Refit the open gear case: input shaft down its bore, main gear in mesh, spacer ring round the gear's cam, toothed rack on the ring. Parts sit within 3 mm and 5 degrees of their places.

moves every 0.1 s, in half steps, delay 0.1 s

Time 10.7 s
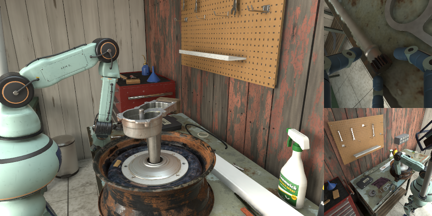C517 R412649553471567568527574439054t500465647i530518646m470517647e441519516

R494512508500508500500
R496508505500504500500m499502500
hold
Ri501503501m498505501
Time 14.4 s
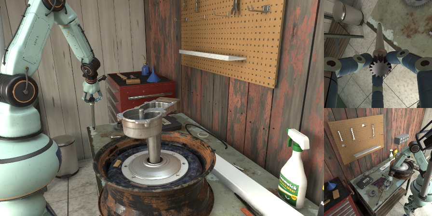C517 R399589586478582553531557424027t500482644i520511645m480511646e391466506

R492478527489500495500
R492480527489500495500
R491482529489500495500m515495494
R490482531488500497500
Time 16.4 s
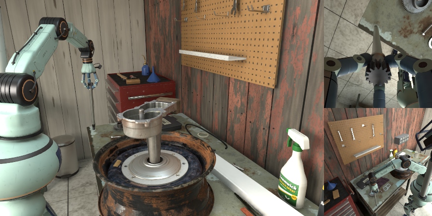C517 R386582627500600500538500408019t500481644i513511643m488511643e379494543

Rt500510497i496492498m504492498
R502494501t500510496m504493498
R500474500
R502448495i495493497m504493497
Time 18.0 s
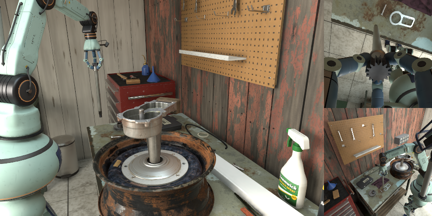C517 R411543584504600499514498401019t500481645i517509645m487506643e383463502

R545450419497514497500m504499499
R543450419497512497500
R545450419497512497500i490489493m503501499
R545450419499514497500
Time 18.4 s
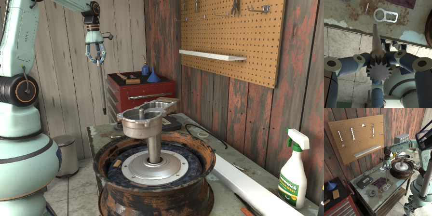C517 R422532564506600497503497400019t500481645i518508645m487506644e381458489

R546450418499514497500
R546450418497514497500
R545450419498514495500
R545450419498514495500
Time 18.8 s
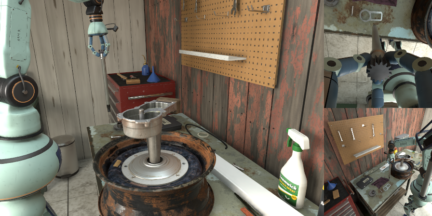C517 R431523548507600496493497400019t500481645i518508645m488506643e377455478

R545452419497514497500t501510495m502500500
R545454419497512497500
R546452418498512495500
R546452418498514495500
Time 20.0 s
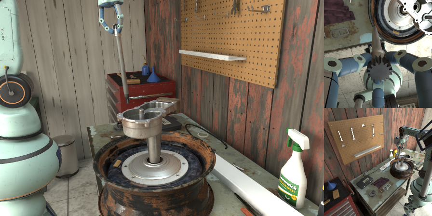C517 R462497493512599493463498407019t500482645i518509645m487508644e373454470

R550464415498514495500
R552466414498514495500
R552466414498514495500
R550468415498514495500
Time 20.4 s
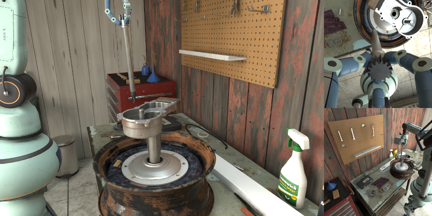C517 R474489472514599492452500413019t500482645i518509645m488508644e381455471

R549470417498514495500
R547472420498514495500
R538476436500510496500
R525482454499508497500t501509495m499500500
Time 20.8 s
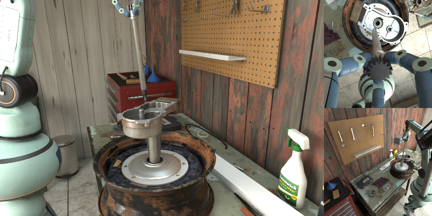C517 R482485457516598491444501417019t500482645i518509645m488508644e392458468

R513490477
hold
Rt501508497i489491494m508495495
hold
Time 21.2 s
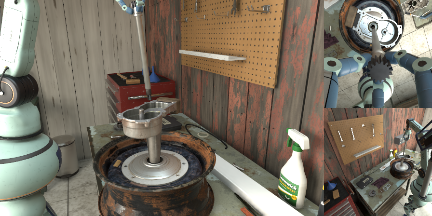C517 R484484454516598490443501418019t500482644i517509645m487508644e394458468

Rt501509496i490490493m503498498
R501504498
R503514499t501510495i489489492m501500500
R506524501
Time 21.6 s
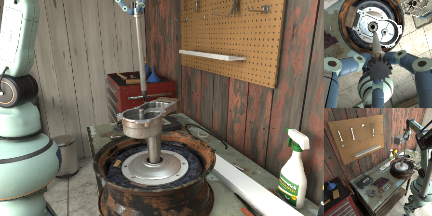C517 R485486454516598490443501418019t500482645i517509645m488507643e394458468

R507532499
R508538497499500497500
R505540498
R503542499
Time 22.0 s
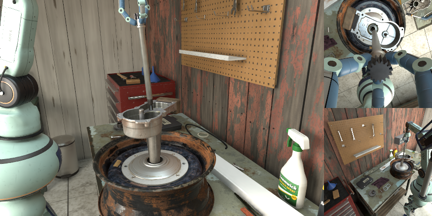C517 R486496454516598489443501418019t500482645i517509645m487507644e392458468

R503542499t501509496
R503542499
R500536500
R497528501
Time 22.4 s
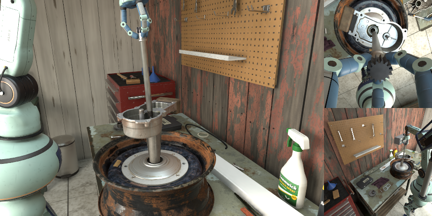C517 R487506453516598489443501418019t500482645i517509645m487507644e390457468

R497522501
R497518501
R500518500t501509495i488490492
hold
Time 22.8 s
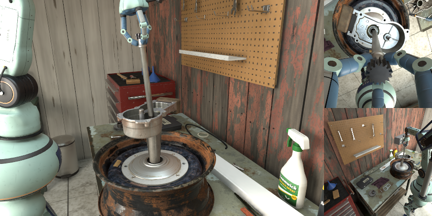C517 R487510454517598489443501418019t500482645i516507644m485509645e389457468

R503506499t501509496i490493494m506496497
Ri489493494m506495497
hold
hold
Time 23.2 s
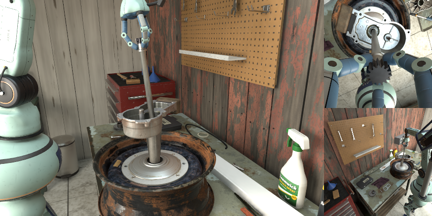C517 R487512453517598489443501418019t500483645i515508644m484509645e390457468

hold
R507496499503500503500
R515500496507500510500t501508496i490494494m507495496
R526504492509500513500
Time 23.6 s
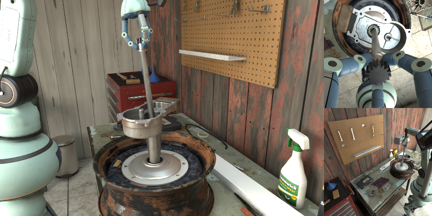C517 R488512453513599492443501418019t500482645i515508644m484508645e394458468

R531506490510500516500
R529512493510500516500
R522518495508500512500i490494494m508495496
R511522496504500506500
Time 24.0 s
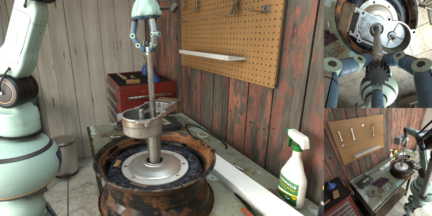C517 R494516452502600499443500418019t500482645i514508644m484508645e407463464

R503528499
R498540499
R500552500i491495495m509495496
R500566500
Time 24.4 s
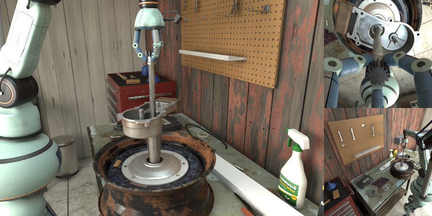C517 R495525451500600499443500418019t500482645i514508644m484508645e408464464

R500576500
R500580500
R500580500m510495495
R501582498
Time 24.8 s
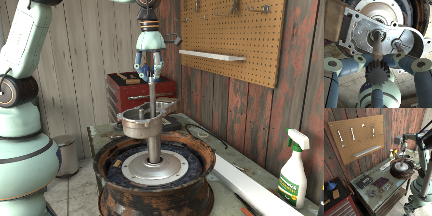C517 R495543452500600499443500418019t500482645i514509644m483508645e409465464

R502582496
R503578497
R503572497i493495496m512495495
R503554497
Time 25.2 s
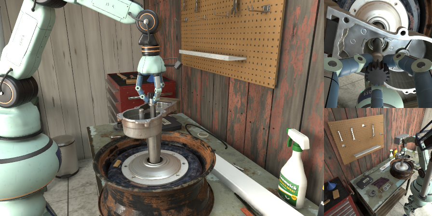C517 R495561452500600499443500418019t500482645i513509643m482507645e414467464

R503538497
R503516497m513496494
R503502497
hold
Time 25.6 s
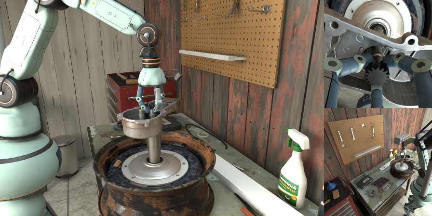C517 R494567452500600499443500418019t500482645i513509643m483507645e415468464

hold
R503498497t500504498i497497498m507498497
Rt500501500i499500500m500499500
Rt500498500i502501500m498501500
R503494497t500496500i504502500m497502500
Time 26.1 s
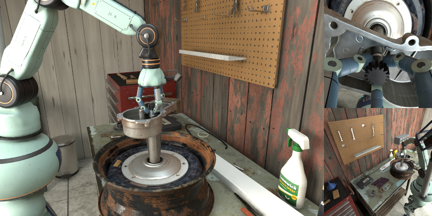C517 R495568452501600499443500418022t500481645i513511644m481508646e416468464

Rt500495499i506501500m496504499
Rt500495499i508502501m499503498
Rt500495501i507502502
Ri505502502m499503501
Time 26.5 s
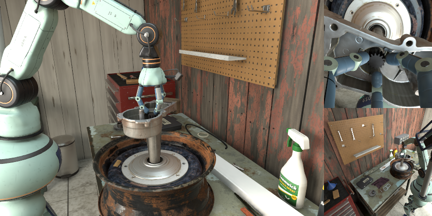C517 R495567451501600499443500418034t500474645i520513645m477512646e415468464

Ri505501502
Ri505501502
Rm498501501
Ri505500501
Ri505500501m497501501
R502484501t500488500i517506500m485508500
R502456501t500487500i520508500m482510500
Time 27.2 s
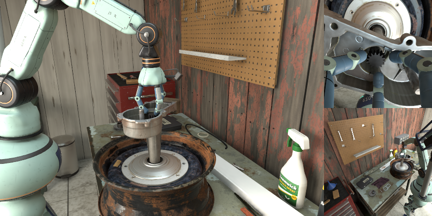C517 R495566451501600499443500418040t500472646i524515647m477514647e415468464

R494436517500490500500i514507499m487507499
R482428545500474500500m496502499
R472444571500456500500i498500500m502499500
R466472590499444502500i496499500
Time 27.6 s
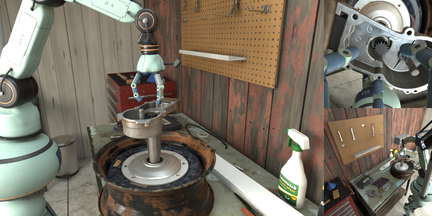C517 R493553458501600499455500411071t500459646i540522646m462522646e407464467

R464492598501440503500
R464500600501438503500
R464504600502438501500
R462510604502438501500
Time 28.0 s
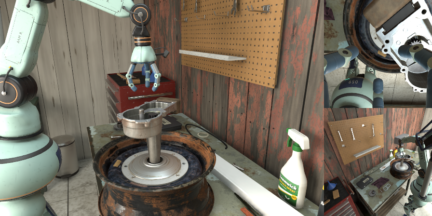C517 R485551479501600499499499400067t500459646i536521646m464521647e401461473

R462516604502438501500
R462524599502438501500
R464530598502438501500
R464536598502440501500
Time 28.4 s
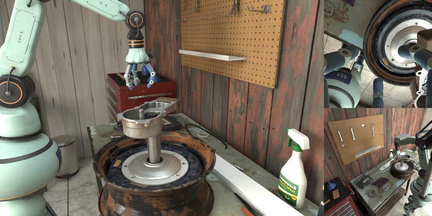C517 R476555502501600499545499411067t500459646i536521646m465521647e398460479

R465540596502442501500
R463542595502440501500
R466544594502442501500
R466546594502442501500
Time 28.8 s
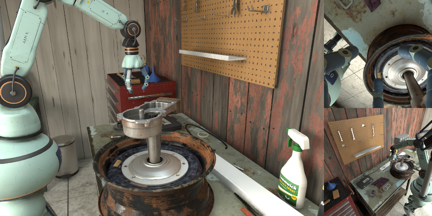C517 R468564523501600499580499440067t500459646i536521646m465521647e400463486

R467548593502444501500
R466550594502444501500
R467550593502444501500
R468552591502444501500
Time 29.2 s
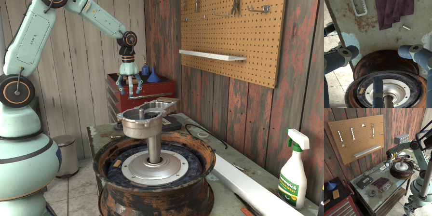C517 R461574544500600499598500479067t500459646i536521646m465521647e404467497

R468554591503444499500
R468554591503444499500
R468552591502444501500
R469554589502446501500
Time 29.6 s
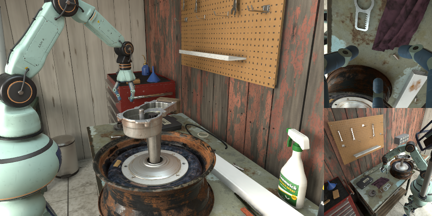C517 R453586564500600499597500522067t500459646i536521646m465521647e407475511

R469554589502446501500
R466554590502444501500
R465554592503444499500
R467554593503444499500
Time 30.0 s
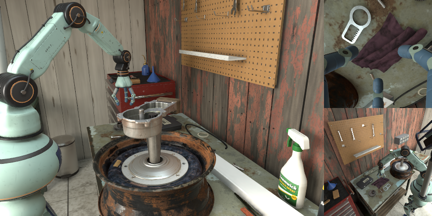C517 R446598583500600499580501560067t500459646i536521646m465521647e407487525

R468554591502444501500
R468554591502444501500
R468554591503444499500
R468554591503446499500
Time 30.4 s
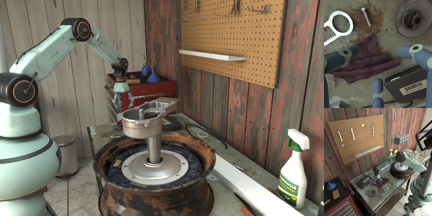C517 R438612606500600499543501590067t500459646i536521646m465521647e406503539

R471562583503450499500
R477576571502458501500
R483580552502470501500
R493574525503484499500
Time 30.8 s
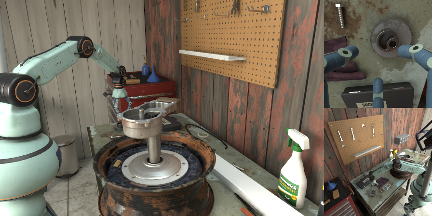C517 R432625620499600499514501599067t500459646i536521646m465521647e404524549

R499550508
R502522501
hold
hold
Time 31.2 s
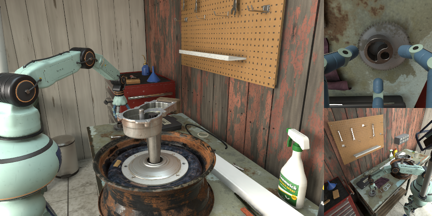C517 R432634622500600500510500600067t500459646i536521646m465521647e404529551

hold
R496526498500506500500
R492552499500512500500
R494558499500510500500
